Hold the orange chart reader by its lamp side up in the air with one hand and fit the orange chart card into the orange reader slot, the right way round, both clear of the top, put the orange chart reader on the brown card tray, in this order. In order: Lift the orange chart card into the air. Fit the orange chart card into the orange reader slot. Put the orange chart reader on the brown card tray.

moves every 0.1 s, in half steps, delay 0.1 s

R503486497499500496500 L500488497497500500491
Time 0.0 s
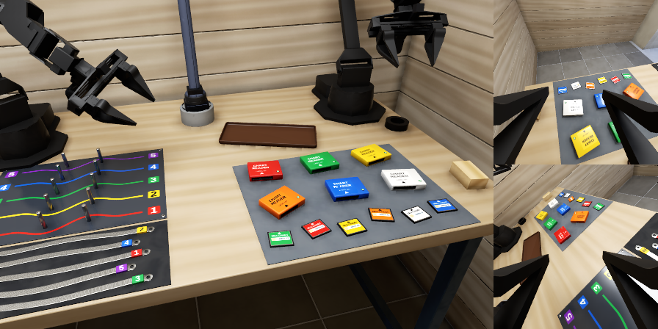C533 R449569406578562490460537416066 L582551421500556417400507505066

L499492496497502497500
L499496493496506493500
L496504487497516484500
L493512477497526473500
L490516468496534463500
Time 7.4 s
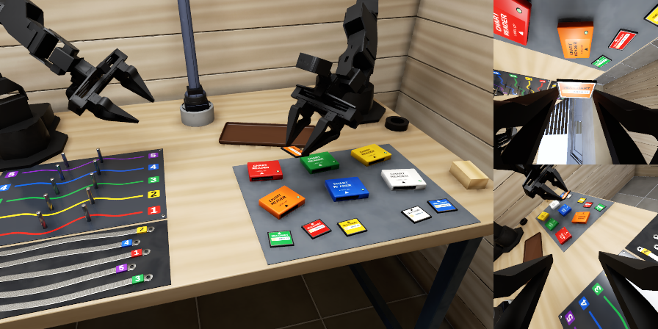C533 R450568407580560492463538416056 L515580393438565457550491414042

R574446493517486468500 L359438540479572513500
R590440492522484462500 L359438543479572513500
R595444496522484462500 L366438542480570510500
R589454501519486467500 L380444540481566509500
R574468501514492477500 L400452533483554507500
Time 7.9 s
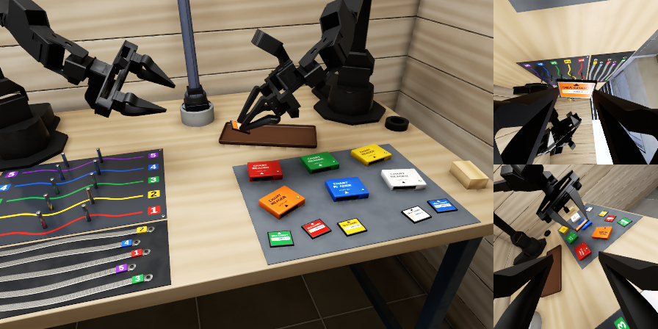C533 R464562406590544506480552417056 L492573401420558482509483402042

R555478502 L426462523487540506500
R535484501503500492500 L453468513491526505500
R521484500 L474474504
L489478499494506502500
hold
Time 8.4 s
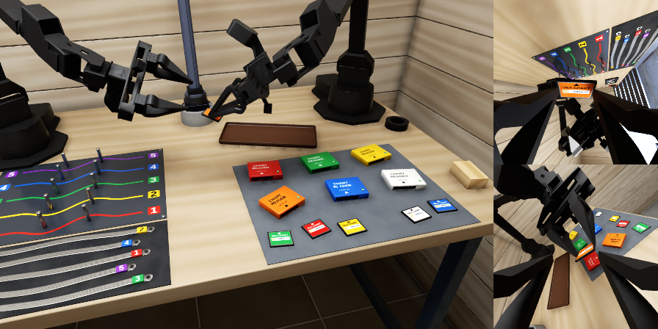C533 R472561406592538510485558420056 L480569406417555498487478403042

hold
R507484496503502497470 L493480498
R507486496509506498500
R510490496523512501500
R511492498532516503500
R514496498546520507500
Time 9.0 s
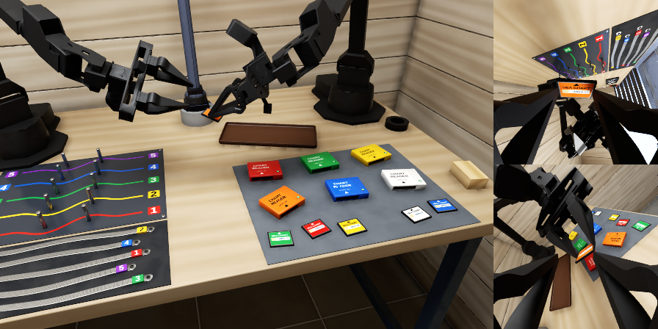C533 R472561406592538509482561423038 L480569406417556498487478403042

R514498498552522507500
R514500498556526509500
R517500498558526508500
R518500500558526508500
R518500500558526508500
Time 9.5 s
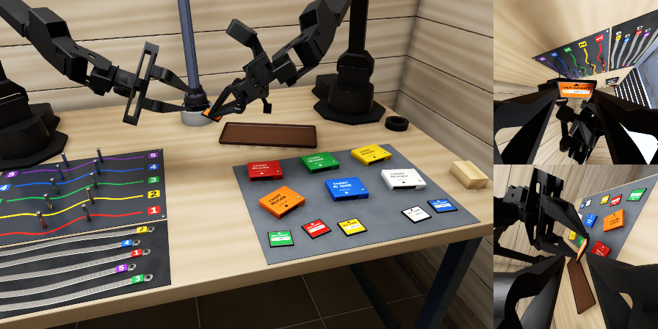C533 R474564406591541509467583456026 L480569406417556498487477403042

R524500500551522506500
R530500500541518504500
R534498502
R532494503
R528488502
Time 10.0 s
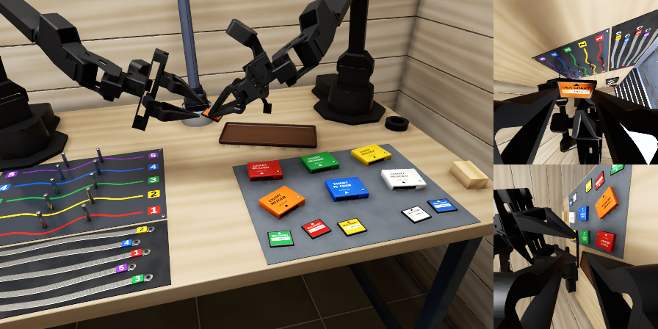C533 R477568406590543511458590492026 L480569406417556498487477403042

R521486500502502496474
hold
hold
R509482498499502496500
hold
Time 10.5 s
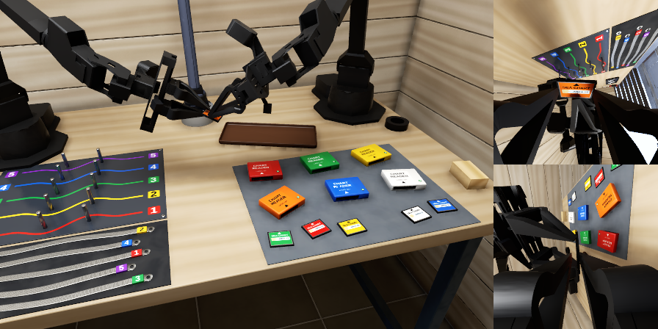C533 R480569406590543510457590494005 L480569406417556498487477403042

hold
hold
hold
L492480500497500503512
hold
hold
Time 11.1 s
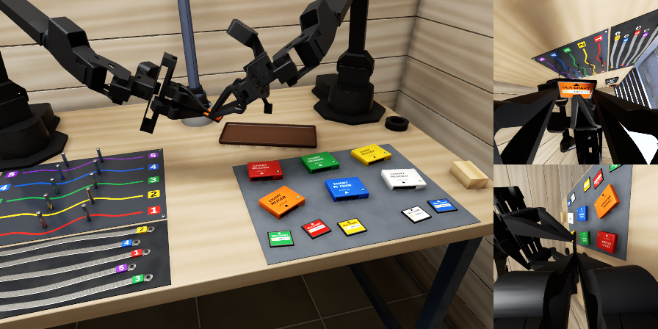C533 R480570406590543510457590494002 L480569406417556498487477404051

hold
L503474497494500502512
L517466498493500501500
L537452502494498500500
L559436503499496501500
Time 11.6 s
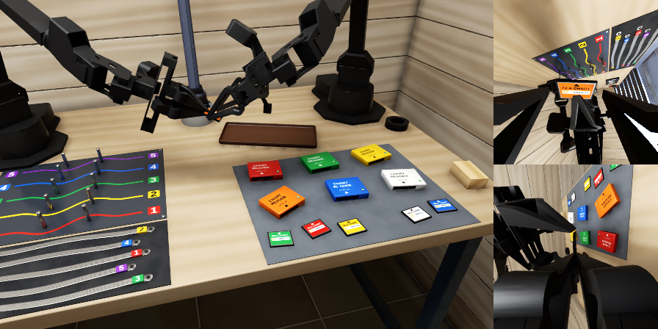C533 R480570406590543510457590494002 L481570406418557499486477404066

L568428501508484503500
L563436495521470503500
L550452493535456503500
L536464495542450502500
L527470494545448503500
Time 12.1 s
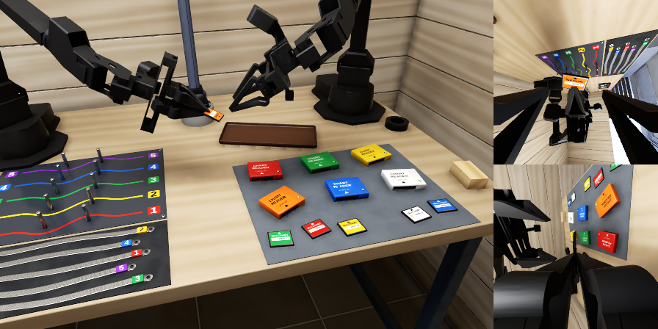C533 R480569406590543510457590494002 L491564405419558495500490400066

L525472491545448503500
L525474491544448504500
L526474490542448502500
L526476490542448502500
L526476490544448504500
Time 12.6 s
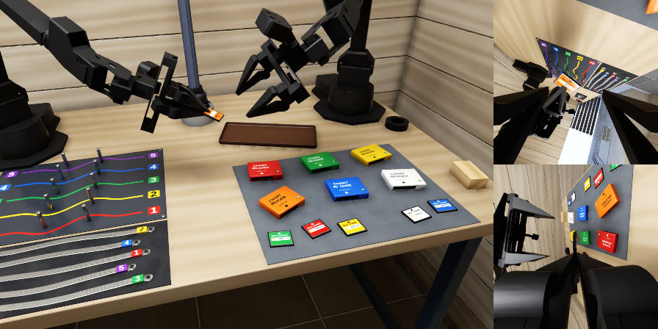C533 R480569406590543510457590494002 L496564403423563487539530413066

L526478490542448505500
L526478490542446505500
L526480490541446507500
L525482491541446507500
L526484493539446508500
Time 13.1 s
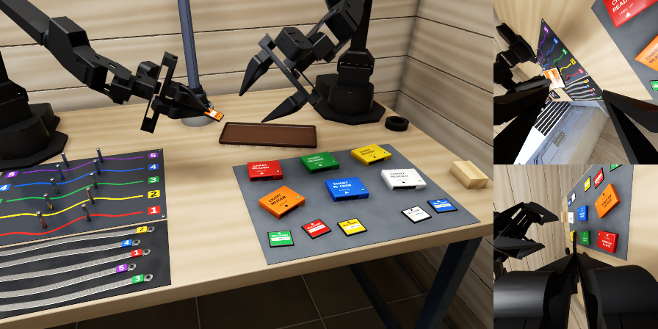C533 R480569406590543510457590494002 L500566401428567483564554445066

L526484493539444508500
L526484490538442509500
L526486490536442511500
L526488490536442511500
L526490490536442511500
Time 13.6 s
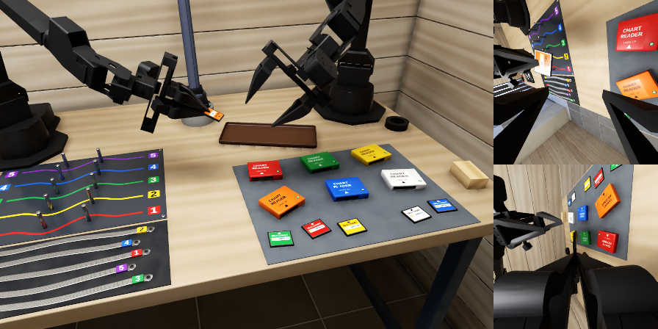C533 R480569406590543510457590494002 L504568399433572479574567494066

L526490490535440512500
L526492490533440513500
L525500489533440513500
L525514489536440511500
L525520489538440512500
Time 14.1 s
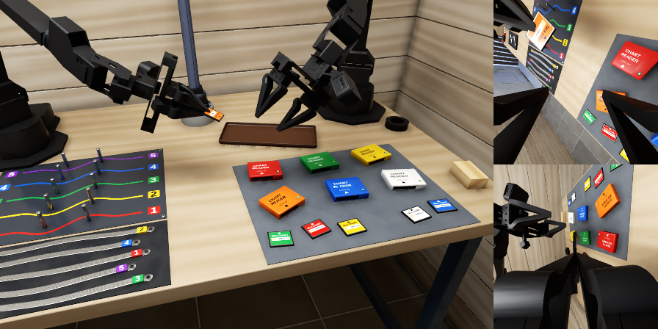C533 R480569406590543510457590494002 L509573397440575474559564549066

L526524487536440513500
L526526487535438512500
L528526486533438513500
L526524487533438513500
L526526487532438515500
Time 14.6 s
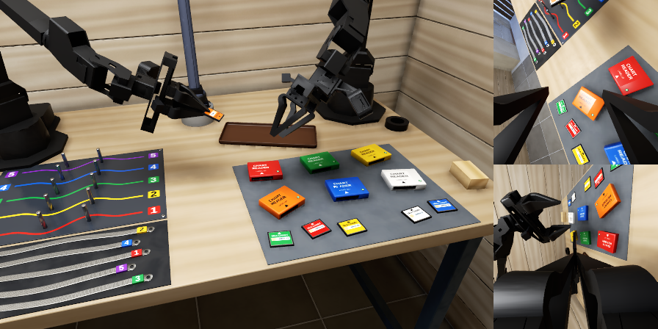C533 R480569406590543510457590494002 L514579396446578470524549584066

L526528487530436516500
L526530487530436516500
L526530487529436517500
L526530487529436517500
L526534487529436517500
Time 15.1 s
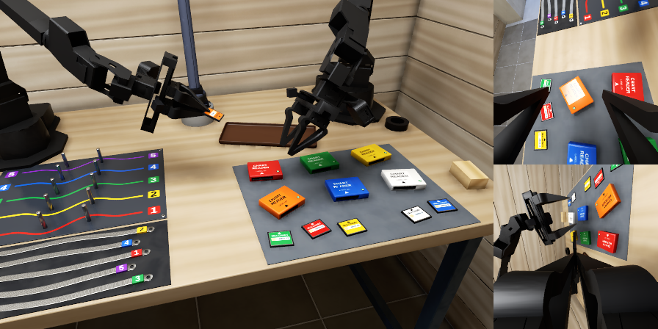C533 R480569406590543510457590494002 L518585394452581466478526594066

L526542487530436516500
L523554490525444513500
L517568493516460509500
L512566495508478506500
L506554495
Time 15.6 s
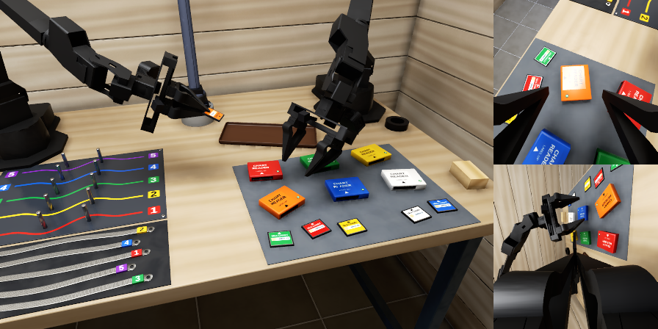C533 R480569406590543510457590494002 L522595392458583464443506582066

L504532496
L503514495499496501500
hold
hold
hold
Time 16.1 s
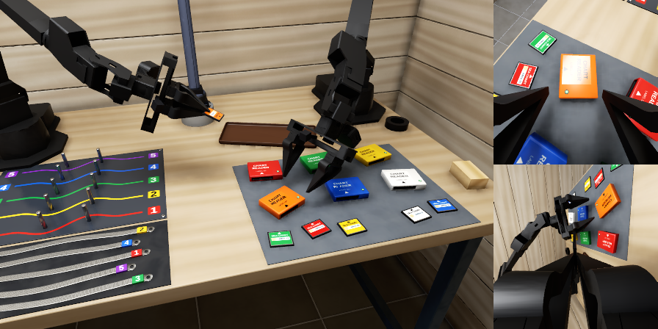C533 R480569406590543510457590494002 L522603392458583464440504580066

L499498499
L496502498496496501500
L492510500493494504500
L487518501491492505500
L486524502491494505500
L490528501493492504500
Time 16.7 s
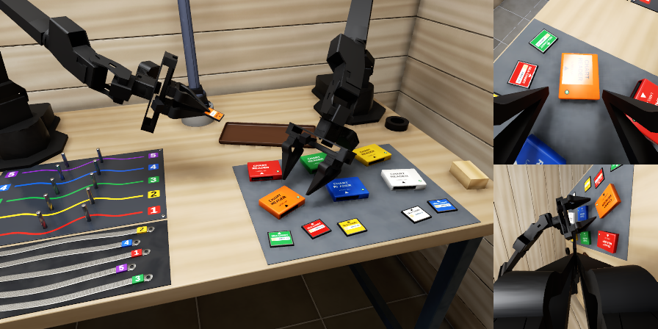C533 R480569406590543510457590494002 L522605392458582461438506578066

L494526500
L497522497
L497514497
L497508497
L497502500
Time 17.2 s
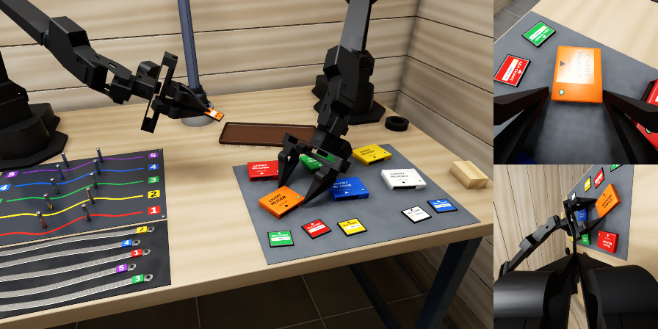C533 R480569406590543510457590494002 L521611392458580458436507576066

hold
L497496500
hold
L496494498499500501460
L496494498499500501460
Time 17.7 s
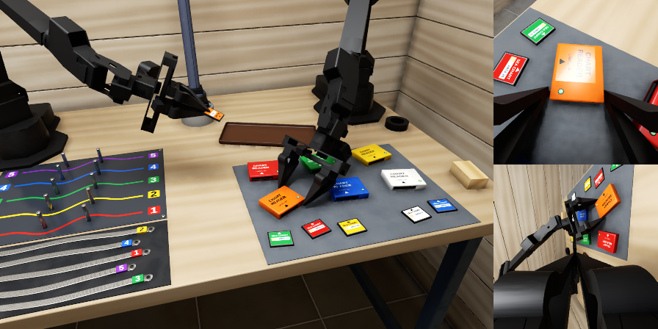C533 R480569406590543510457590494002 L521612392458580458435507576066

L496494498497500500460
L499494499497500500490
L497490497497500500490
L496466493496500501490
L494438487491502502500
L494408487489504502500
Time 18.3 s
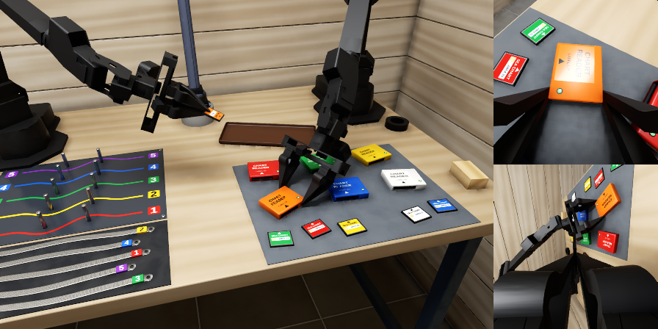C533 R480569406590543510457590494002 L521612392459580457435506576059

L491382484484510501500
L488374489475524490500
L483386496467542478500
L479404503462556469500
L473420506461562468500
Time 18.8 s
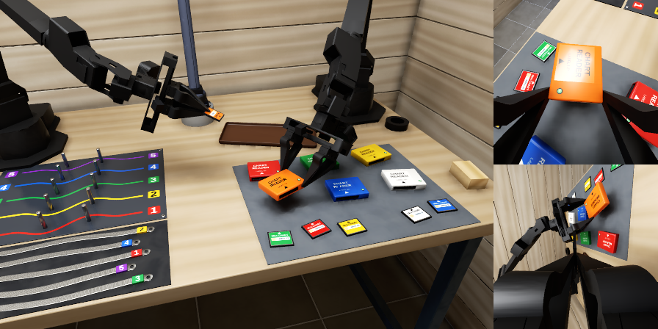C533 R480569406590543510457590494002 L521599393459580457443514581059

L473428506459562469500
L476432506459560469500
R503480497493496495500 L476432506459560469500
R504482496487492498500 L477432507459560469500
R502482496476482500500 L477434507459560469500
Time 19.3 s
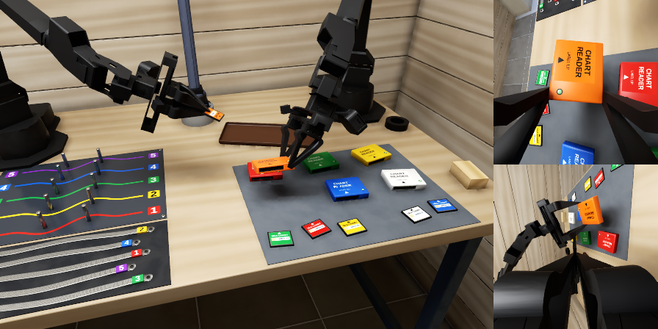C533 R480569406590543510457590494002 L517592396459580457489543590059

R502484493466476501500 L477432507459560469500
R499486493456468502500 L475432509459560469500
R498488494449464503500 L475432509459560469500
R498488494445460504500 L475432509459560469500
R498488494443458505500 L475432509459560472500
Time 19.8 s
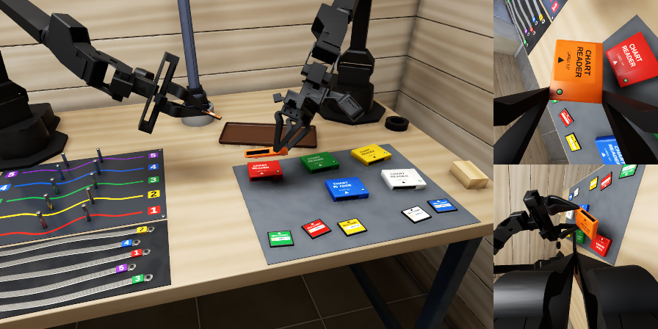C533 R480570406586549515458584467002 L514587399459580456538558572059

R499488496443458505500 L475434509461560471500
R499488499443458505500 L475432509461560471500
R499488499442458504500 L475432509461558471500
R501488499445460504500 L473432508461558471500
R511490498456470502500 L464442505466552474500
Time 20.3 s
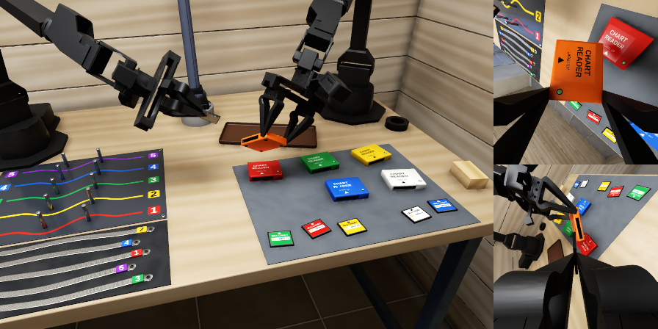C533 R478571406577562517470558424002 L510581402459580456577556529059

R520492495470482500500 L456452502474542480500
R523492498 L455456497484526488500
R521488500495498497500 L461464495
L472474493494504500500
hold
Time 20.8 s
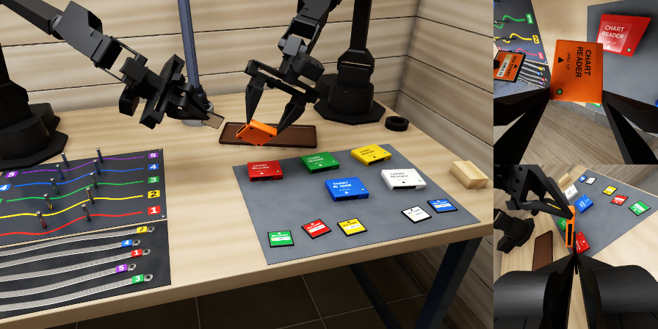C533 R480573406573566516478545413002 L504576403459580456588548505059

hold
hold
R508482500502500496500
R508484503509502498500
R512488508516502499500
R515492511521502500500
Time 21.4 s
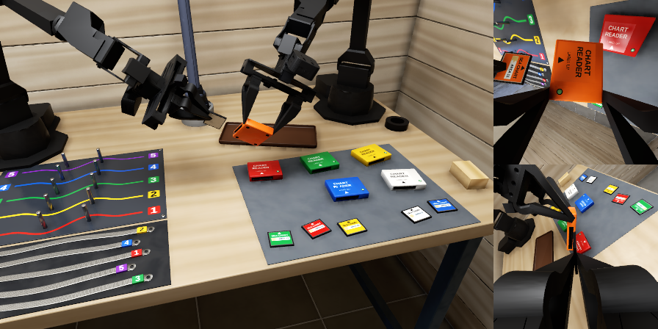C533 R481573406573566517477547415002 L502576403459580456588548504059

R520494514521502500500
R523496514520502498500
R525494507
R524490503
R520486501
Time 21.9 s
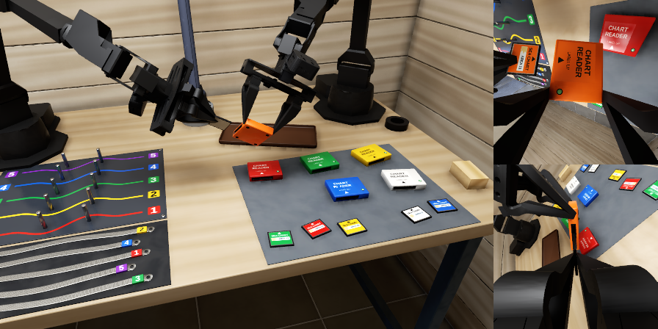C533 R484576408572565525475557422002 L502576403459580456588548504059

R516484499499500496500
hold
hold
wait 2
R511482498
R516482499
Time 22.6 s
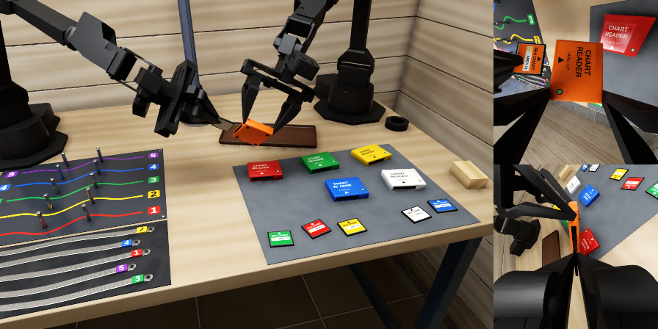C533 R485576409572565525475557422002 L502576403459580456588548504059

R518484500
R521484500
R518484500
R517482498
hold
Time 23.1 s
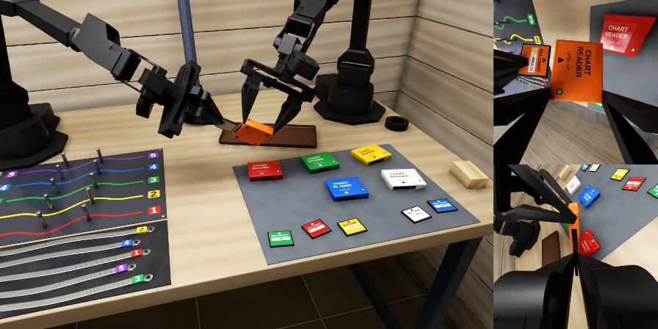C533 R487577409572565525475557422002 L502576403459580456588548504059

hold
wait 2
R508482500
R510484502498502494500
R511484501
R513484502
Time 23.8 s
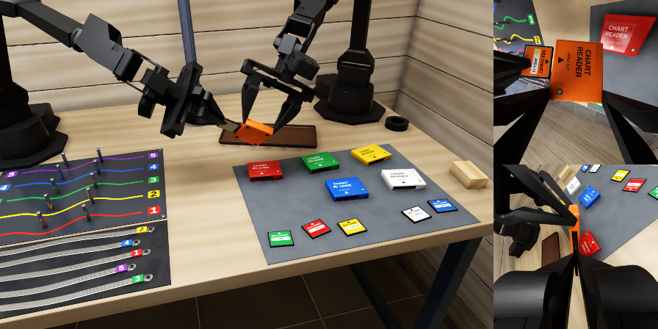C533 R488577408572565524475557421002 L502576403459580456588548504059

R510486502
hold
R510486499
R510484499
R513484499
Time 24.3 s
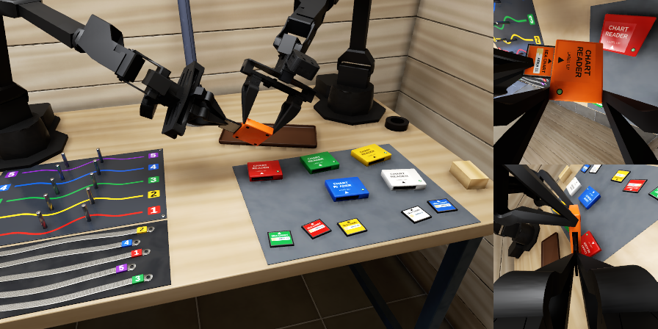C533 R488577409572565524475557421002 L502576403459580456588548504059

R516484499
R520486501
R523488501 L493480495
R523488501500500494500
R523486501
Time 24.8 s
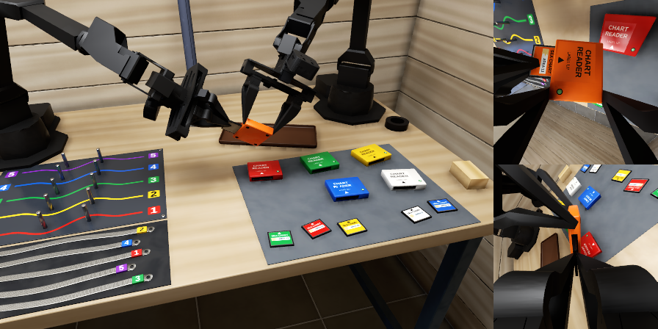C533 R490578409572565524475557421002 L502576403459580456588548504059

hold
hold
hold
hold
R512482505 L486474496494502505500
R516484509499500496500 L477470499493502507500
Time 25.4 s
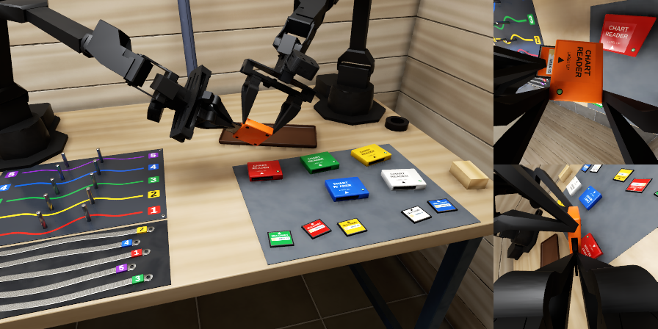C533 R491579409572565525476557422002 L502576403459580456588548504059

R520486514 L470464500492502509500
R522488518499498496500 L464460502491502511500
R524490524 L456454505491504514500
R527492530499496496500 L446450508489504515500
R526494536 L437446513491504516500
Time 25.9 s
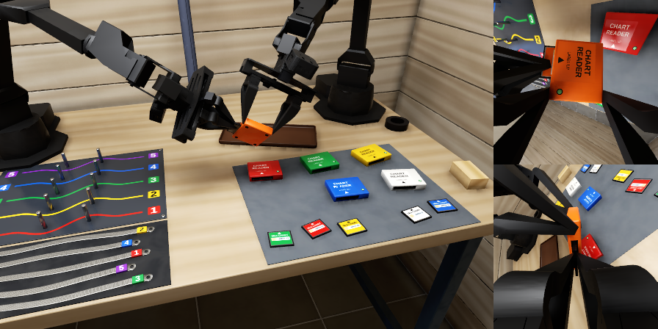C533 R493579409572565524475557422002 L502576403459579455588547502059

R529496541499494496500 L430442517490504519500
L428442519
L428444519
R519492539 L438450518495502518500
R515488532500494497500 L452458516498502515500
R510484523500496497500 L465466512499500511500
R505480517 L478476509502498509500
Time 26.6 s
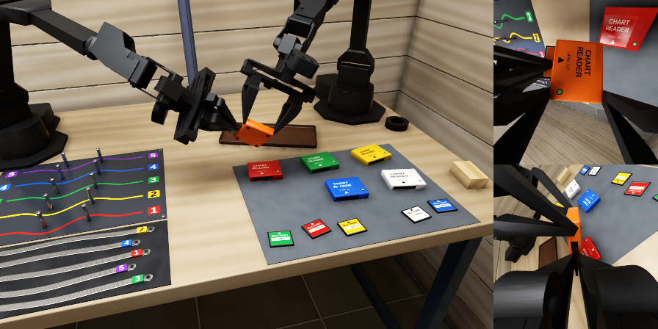C533 R494580408573564523475556421002 L502576402459579454588547501059

R501478507502498496500 L493482504502498506500
R497474500 L504490499501498501500
R498474494 L507490496500498500500
R498474494499502496500
L509488492
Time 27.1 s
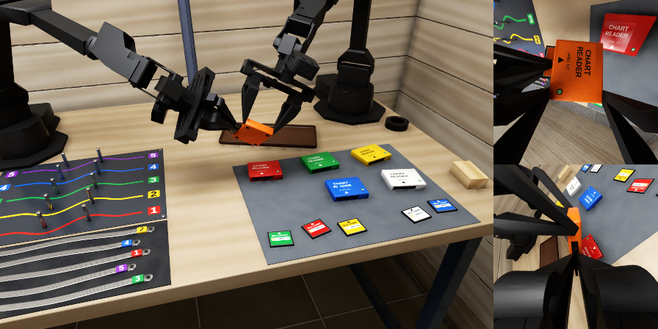C533 R493580409572565525476557422002 L502576403459580456588548505059

hold
L508486491
R503474497 L496480493494502502500
R505478503499500496500 L483472496491502505500
R509480510 L469464498491504508500
R513484518499498496500 L456456502489504512500
R517486528499496496500 L444448507489506515500
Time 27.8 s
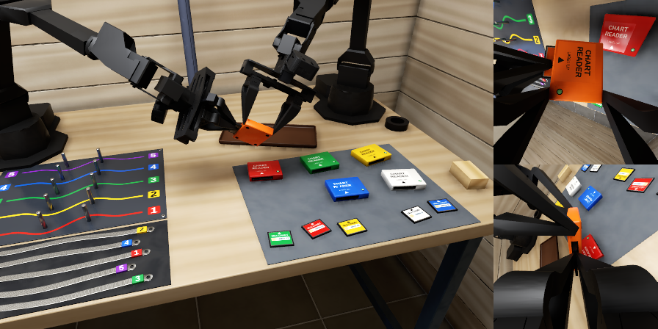C533 R493580409572565525475557422002 L502576403459580456588547504059

R521488535 L433442512488506519500
R524492542499494496500 L420434515487506522500
R528494550499492496500 L410428519487506525500
R528496555 L407428524489506526500
R528496555 L408430526
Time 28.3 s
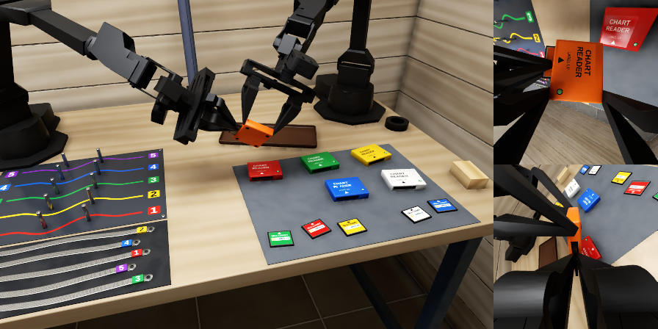C533 R493580407573565523475556421002 L502576402459579454588547501059

R522494552 L423440525493504522500
R517490543503494497500 L439452525498502518500
R511486536 L456462520501500513500
R507482526503496497500 L474474515504500510500
R502478517 L491484511504498504500
R497474505502500496500 L505490503504498502500
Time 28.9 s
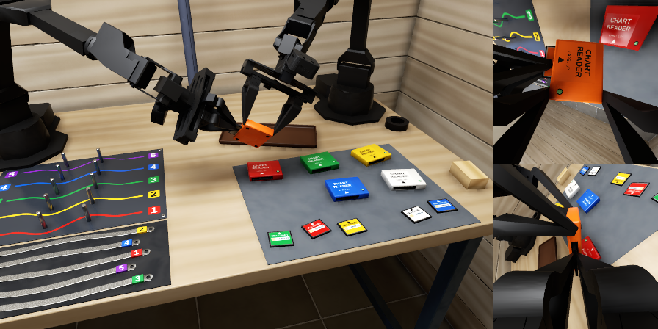C533 R493580408573565523475557421002 L502576402459579454588547502059

R499474501 L507490499
L509490495499500499500
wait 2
R504474502498500494500 L493478495494502502500
R506478510 L480468499493502507500
R512482519498498494500 L464460502490504509500
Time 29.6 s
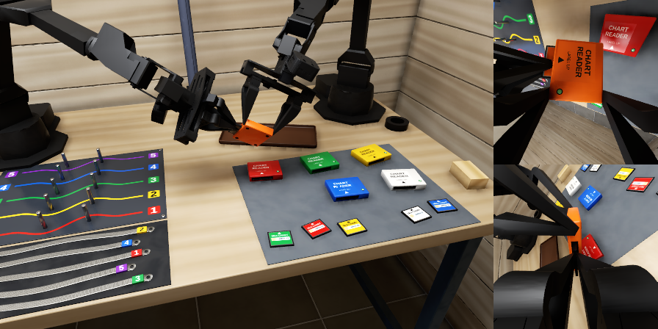C533 R493580409572565525475558422002 L502576403459580456588548505059

R515484526498496494500 L449450508488506513500
R519488537499494496500 L431440513486506518500
R523492547 L417432518486508523500
R526496557500492497500 L402424526486508526500
R530500567500490497500 L389416532487508530500
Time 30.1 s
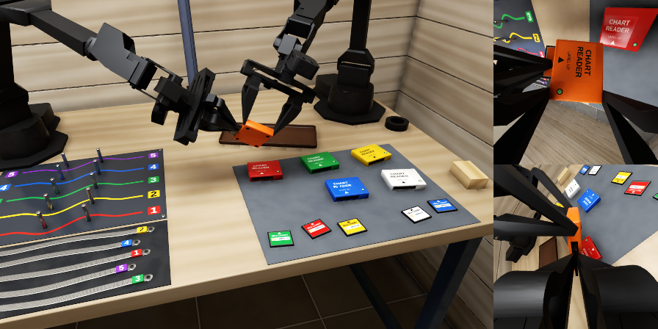C533 R494580408573564523475557422002 L502576402459579454588547501059

R530500573 L387416536
L390420539
R524498567 L406432536494506527500
R520494555501490499500 L426444531497504521500
R513488545501492499500 L446458527501502516500
R508484533501494499500 L466470522502500511500
R502480520 L488482513505498506500
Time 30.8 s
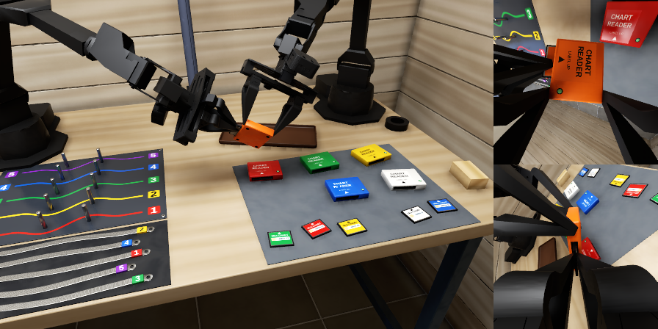C533 R494580407573564523475556422002 L502575401459578453588547501059

R498474507500498497500 L505490506504498502500
R497474503 L508490503503498500500
R499472499 L510488496
hold
L510486494
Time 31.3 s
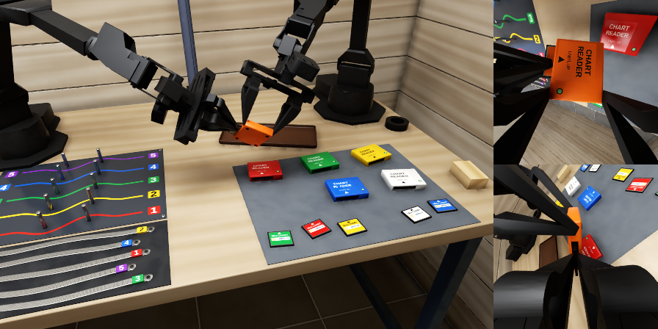C533 R493580409572565524475557422002 L502576403459580456588548505059

L509486495
R501472499 L502482496496500501500
R501472501498500494518 L497478497494502502500
R503472503 L496476498
hold
R503472503
R501470501
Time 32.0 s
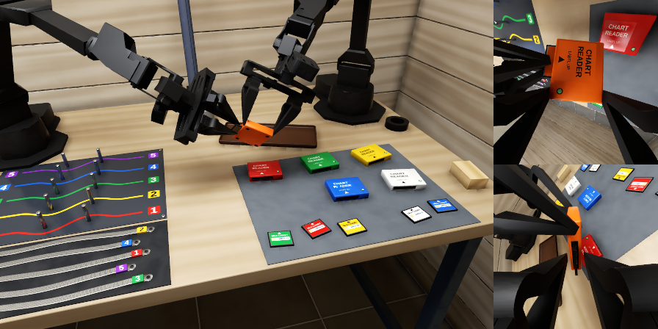C533 R493580409572565524475557422020 L502576403459580456588547504059

R492464500
R479454497
R456442496
R435426493498500491540 L496476501496500504500
R408420496498502491540 L500476508500496506500
R388418501499502493540 L506476522504490507500
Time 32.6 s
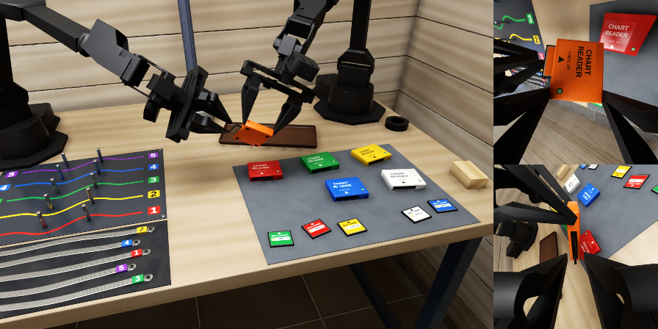C533 R488579409571566525475557422023 L502576403459580456588547504059

R381422507499502493533 L516480545516480512500
R387430512 L522484566523470517500
R410442513 L528492585534462520500
R436454512 L528500598540456521500
R463464509 L534504607544452522500
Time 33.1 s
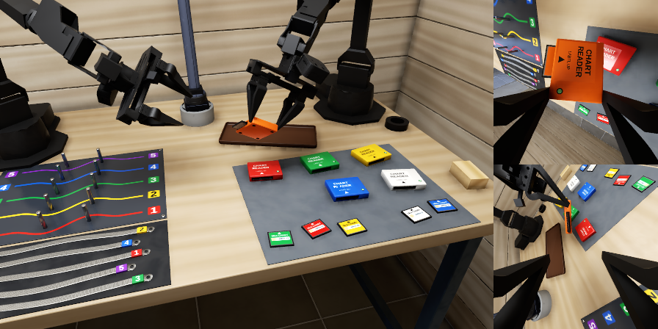C533 R466569410572565524475557422065 L506579413461584463581551529059

L535506608544450522500
L538510608544450522500
R496476501 L539514607547450523500
L536518607547450523500
L536518607547450523500
